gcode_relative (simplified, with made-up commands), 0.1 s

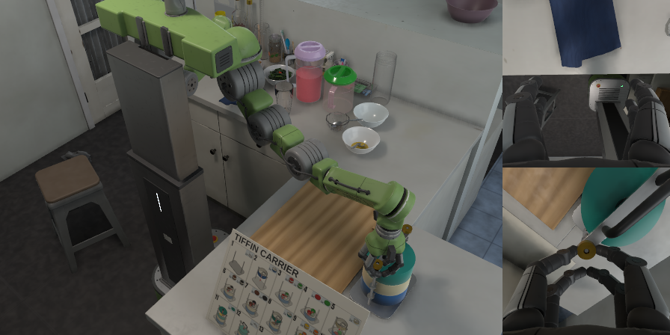R -48 -793 204, 0 0 -100, 73 -68 0, 22, tips 18 -18 146, 18 20 146, -18 7 142, -18 -7 142. L 459 263 151, 0 0 -100, 0 -100 0, 126, tips 18 74 147, 18 -74 147, -18 -74 147, -18 74 147. Base. Camera -818 -1088 1253, 54 52 -66, 66 -75 -5

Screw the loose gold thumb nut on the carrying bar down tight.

T1 G91 G1 X-1.2 Y3.5 Z0.2 A0.0 B0.1 C-11.2 S7.2
T1 M100 (thumb) -0.2 0.9 -0.3
T1 M100 (index) 0.0 -1.0 0.6
